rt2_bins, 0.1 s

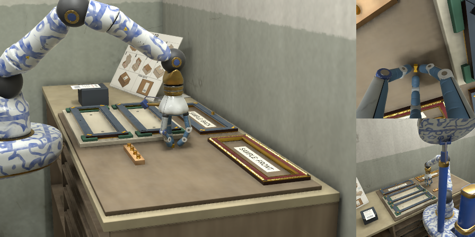R 545 -182 33, 0 0 -100, 83 56 0, 20, tips 0 -18 147, 15 9 147, -16 9 147. Base. Camera 26 -1866 554, 29 92 -25, 95 -30 0

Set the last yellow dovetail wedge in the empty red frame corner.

0 128 128 127 128 128 128 237 128 129 128 127 127 128 129 127 128 128 128 128
